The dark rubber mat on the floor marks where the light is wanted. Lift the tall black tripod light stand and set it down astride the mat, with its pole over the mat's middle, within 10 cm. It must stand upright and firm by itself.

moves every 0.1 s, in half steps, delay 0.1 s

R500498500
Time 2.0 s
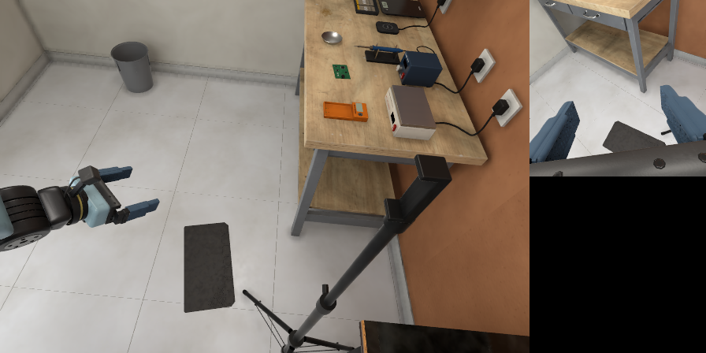C554 R443650343559552562568509427094e400528245

R506498496
R513496489500502498500
R528494478502506496500
R543494464502510494500
R562494449501514492500
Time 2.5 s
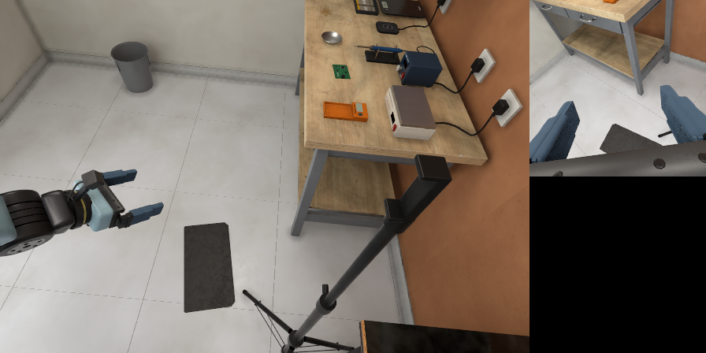C554 R449650339563550560566508425094e401527243

R577492438503516490500
R587492429503518488500
R590490427503518488500
R590490427503518488500e518500495
R590490427503520488500
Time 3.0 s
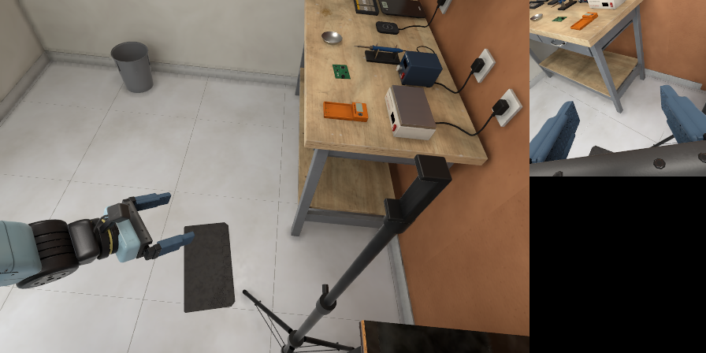C554 R471648321576541551554504416094e407526240

R588490427503520486500
R590490425503520486500
R588490425503518488500
R590490427503518488500
R588490427503518488500
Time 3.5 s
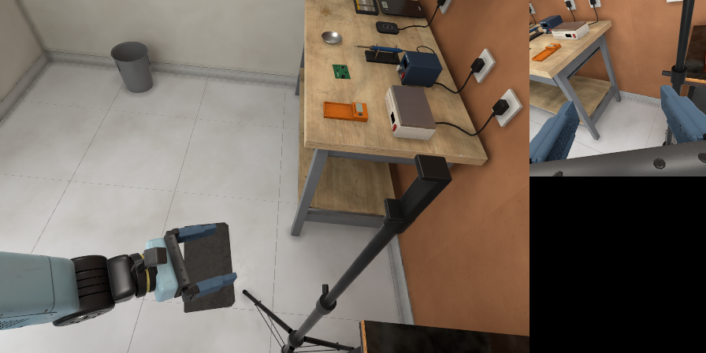C554 R497646300588530536538501407094e414527240

R586490427503520488500e529512512
R579490432503518488500
R566492445501514490500
R549492458502510494500
R530494474502508496500
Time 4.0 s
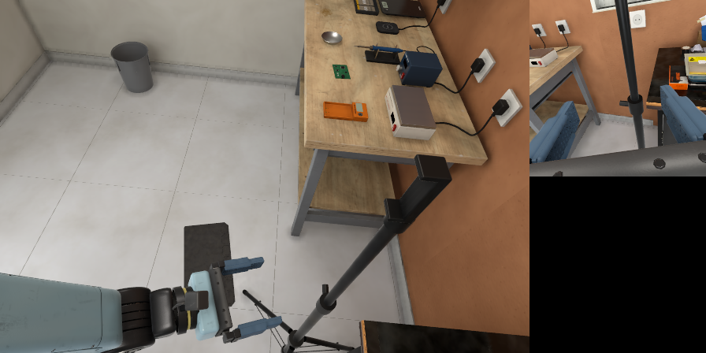C554 R514644286594522526527500404094e422530242

R517496485
hold
hold
hold
hold
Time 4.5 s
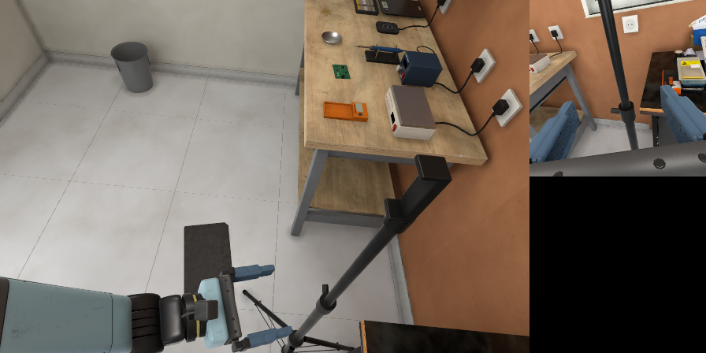C554 R516644284595521524525500403094e423530242

hold
R498496502
hold
hold
R500496500
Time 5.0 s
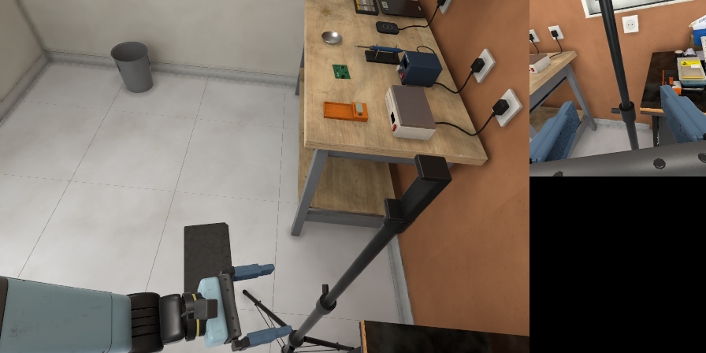C554 R516644284595521524525500403094e423530242

R508496501
R520496504
R541498509
R561498513
R580498518
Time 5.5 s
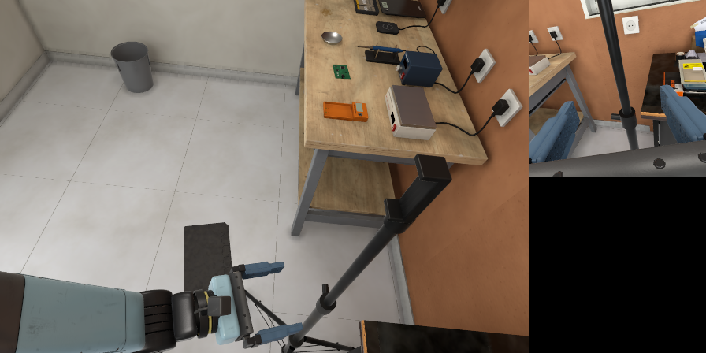C554 R524644286595521524525500403094e426532243

R588498519500500498460e538524523
R582498518500500500460e534524523
R570498517500500500460
R557496512500500500460
R545498510500500500460
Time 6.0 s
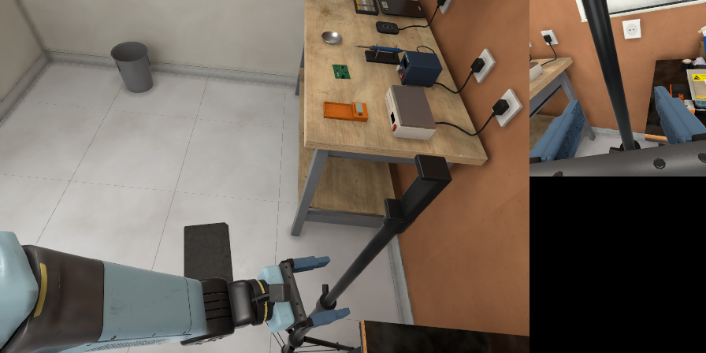C554 R545644290595521524524500403068e435538248

R533496507500500500460
R523496506500498500460
R512496503500500500460
R504496500500500500460
R498498502500500500463
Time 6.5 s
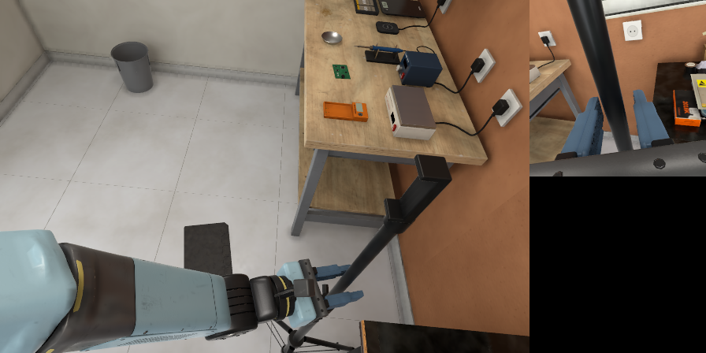C554 R550644292595521524525500403028e438539249

hold
R498498500
hold
hold
R500492500
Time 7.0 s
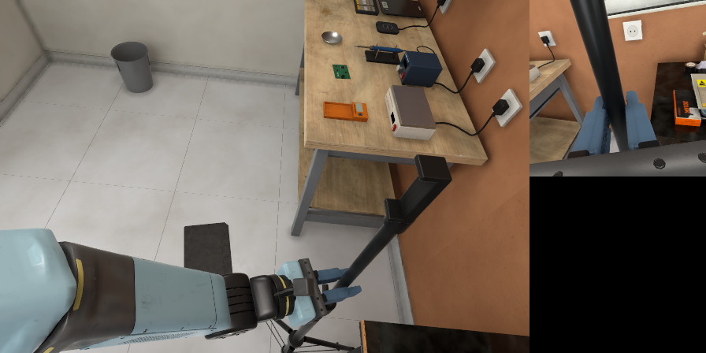C554 R550644292595521524524500403022e438539249

R500484500
R500470500
R498456500
R496442500
R498434498502500498500
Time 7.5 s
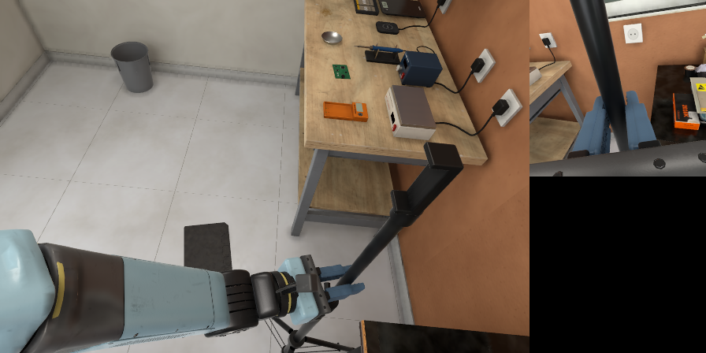C554 R550637292595522524525500403022e435536245

R498438498
R498450500
R498462500
R498476500
R498486500
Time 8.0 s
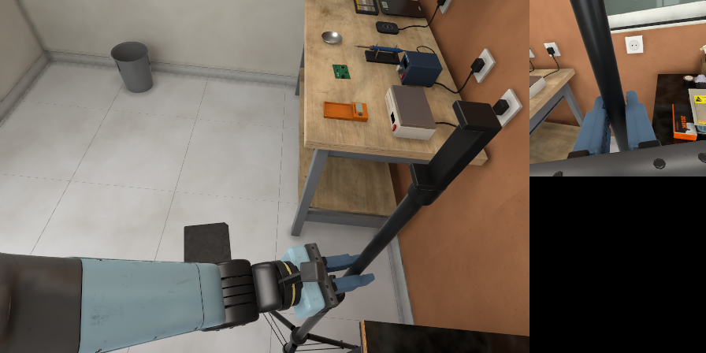C554 R550627291595521524525500403022e430531239

Re494500504
hold
hold
hold
hold
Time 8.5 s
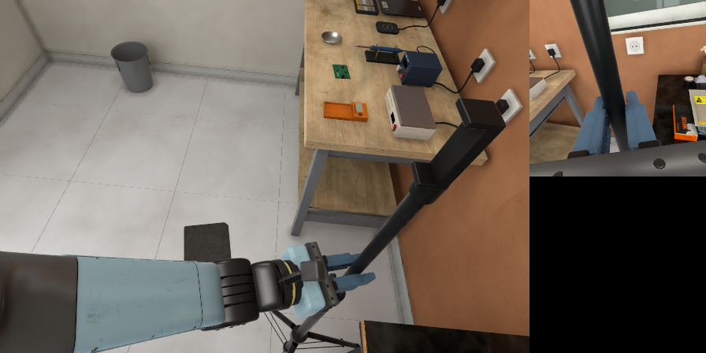C554 R550626291595521524525500403022e430531240

hold
R498492500
hold
hold
hold
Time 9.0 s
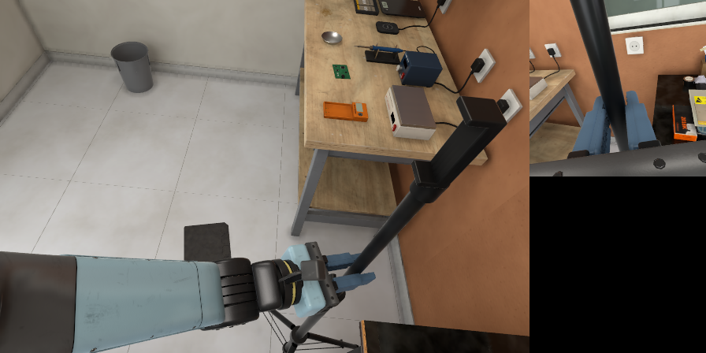C554 R550626292595521524525500403022e429531239

R494494504
R491494513498498500500
R482494529500496500500
R475494542502496500500
R463494559502494500500
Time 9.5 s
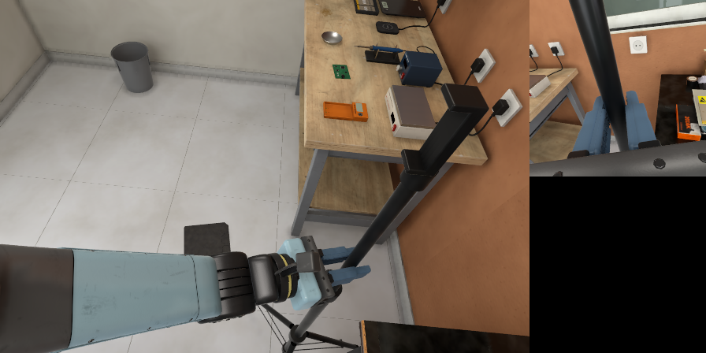C554 R547626297594521526527500404022e428531241

R453494570502492500500
R440494581500488500500
R429494588500486500500
R421494589500484500500e469500516
R418494585500482500500e469500516
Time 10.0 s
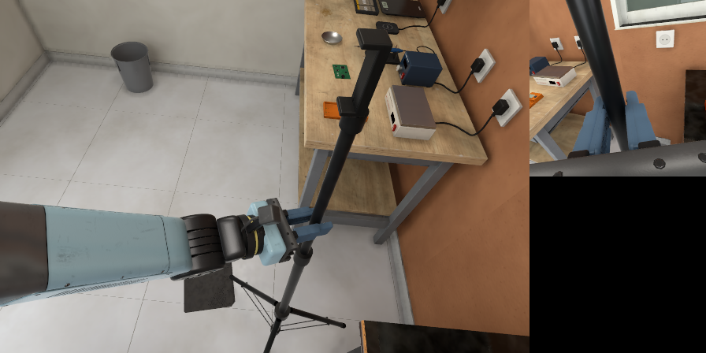C554 R529626320591521537538500407022e422532245

R414494583500480500500
R412494581500480500500
R408494580500480500500
R408494578500480500500
R408494578500478498500
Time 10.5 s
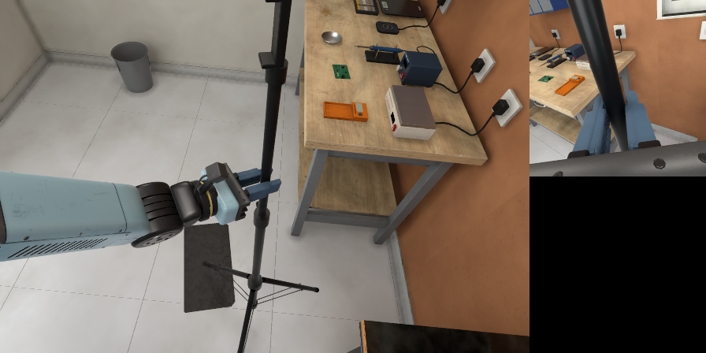C554 R506626341582521553554501416022e416531248

R408494578500478498500
R406494578500478500500e473504516
R408492578500480500500
R410494577500480500500
R416496575500482500500
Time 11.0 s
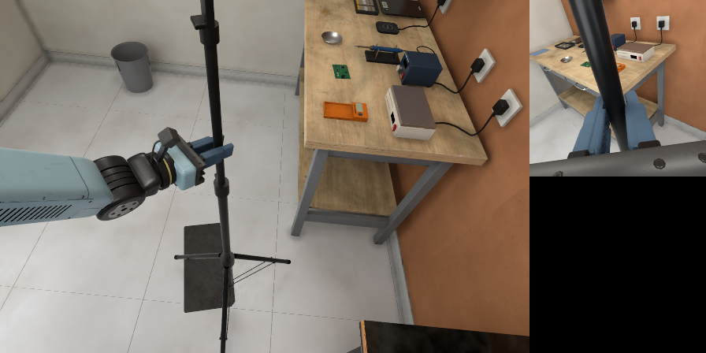C554 R482626361571521567568500427022e410532251

R420496575500482500500
R427494572500484498500
R437496569500488498500
R443502565500488500500
R451508560500490500500e487522535
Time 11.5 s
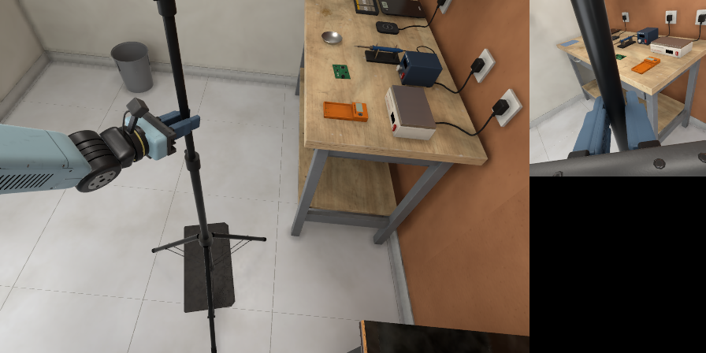C554 R465627380562521575577500436021e407536258

R458512553502492500500e487524537
R462520549500494500500
R471520542500494500500
R475522538
R482524529500496498500
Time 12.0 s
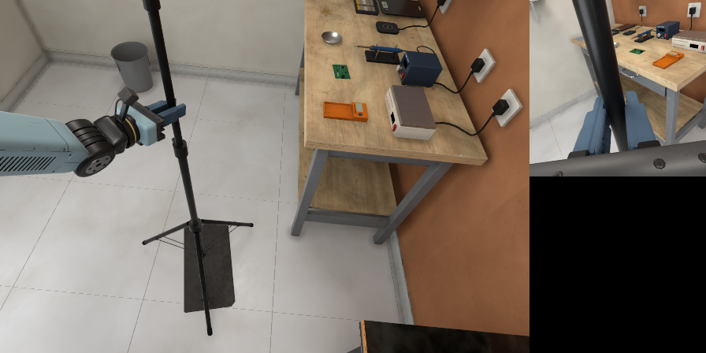C554 R458633391559521578580500440021e405543267

R486526523
R491526517
R493522511
R494520504
R496518502
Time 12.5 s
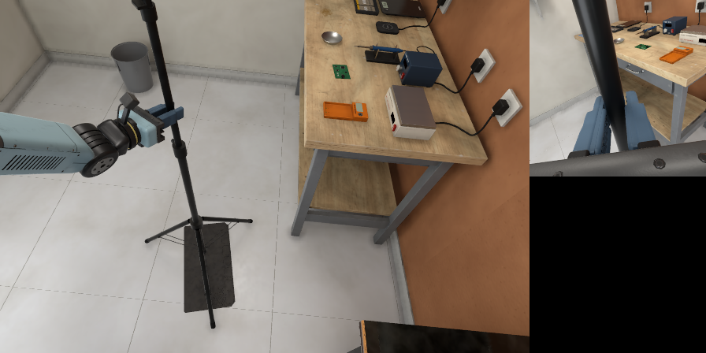C554 R455641395558521579580500440021e405548273

R498514500
R500508498
R500504498
hold
hold
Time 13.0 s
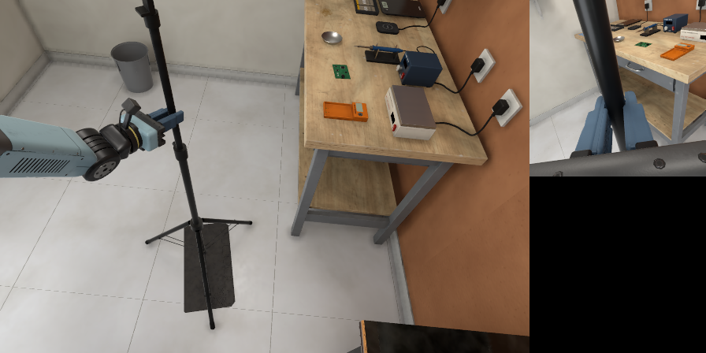C554 R455643395558521579580500440019e405549275

hold
R500506498500500500527
hold
hold
hold
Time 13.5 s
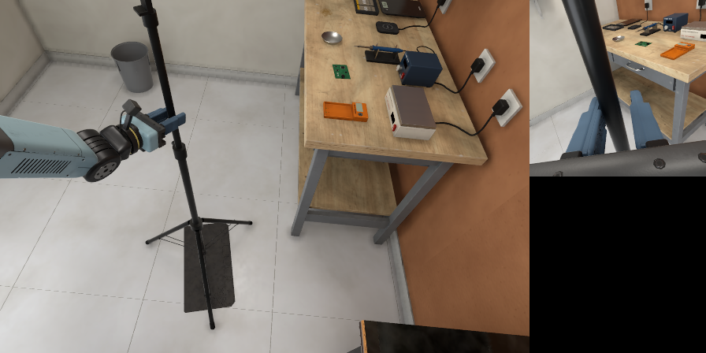C554 R455644395558521579580500440044e406550275

hold
hold
R496496496500500500540
R491496489500500500540
R480494474500500500540
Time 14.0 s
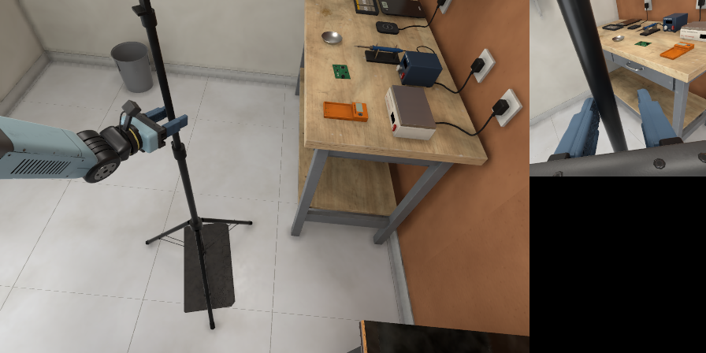C554 R455644394558521579580500440048e405549275

R468494456500500500540
R455490439500500500537
R444490424e471462458
R437488417e466460453
R435488413e468460450
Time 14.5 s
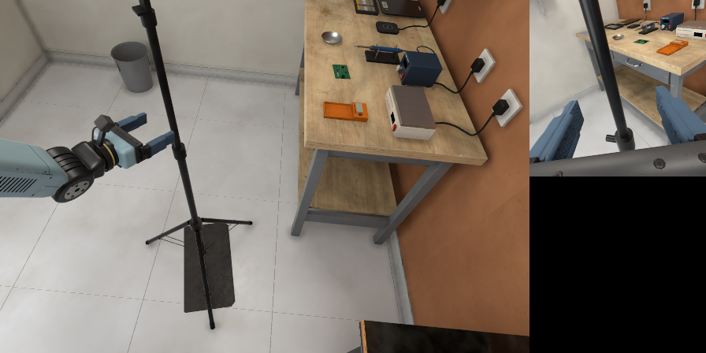C554 R441642375558521579581500441094e400541265

R441490418e472466454
R448492432
R462494449
R473494466
R486496481
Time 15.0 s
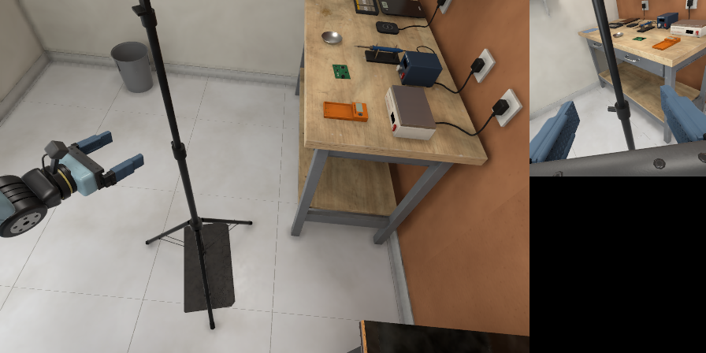C554 R431640362558521579580500441094e395534256

hold
hold
hold
hold
hold
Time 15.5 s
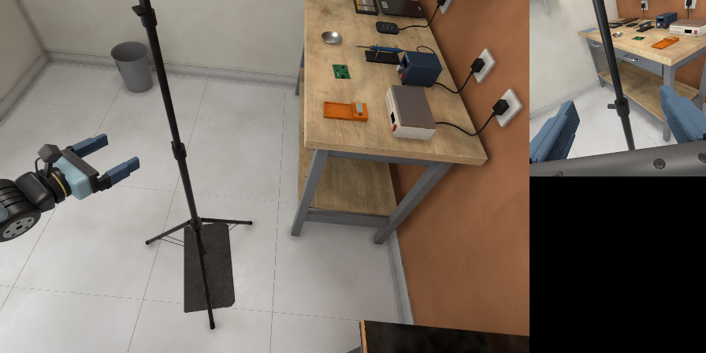C554 R430640361558521579580500441094e394534256

hold
hold
hold
hold
hold
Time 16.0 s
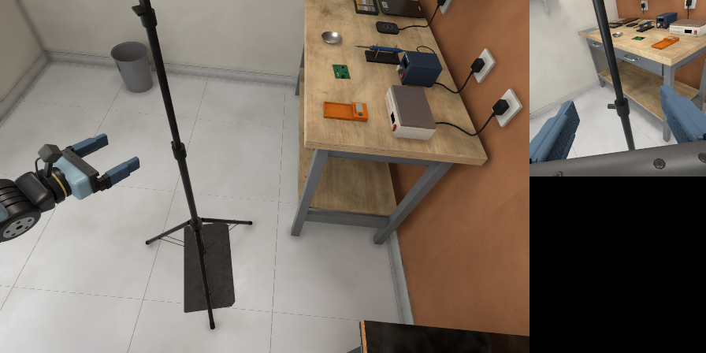C554 R430640361558521579580500441094e394534256

hold
hold
hold
hold
hold
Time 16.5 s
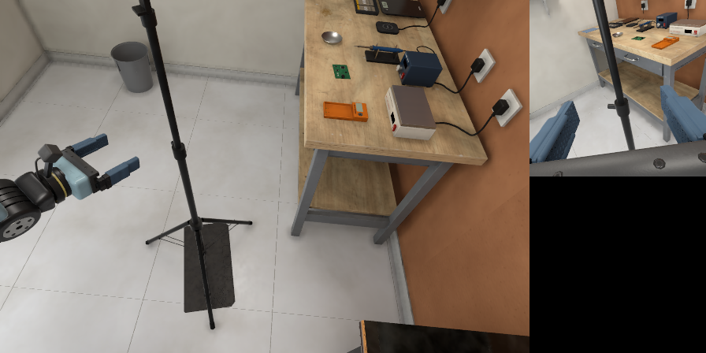C554 R430640361558521579580500441094e394534256

hold
hold
hold
hold
hold
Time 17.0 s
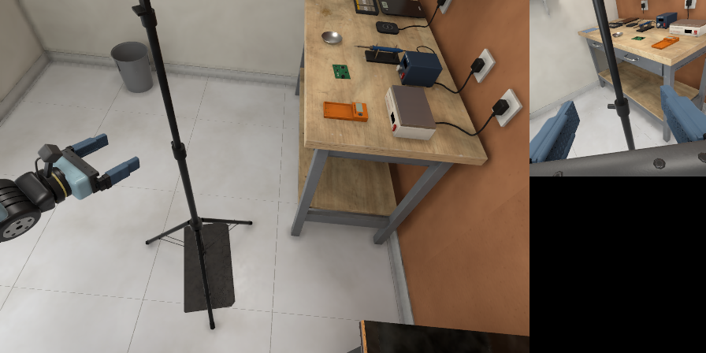C554 R430640361558521579580500441094e394534256

done
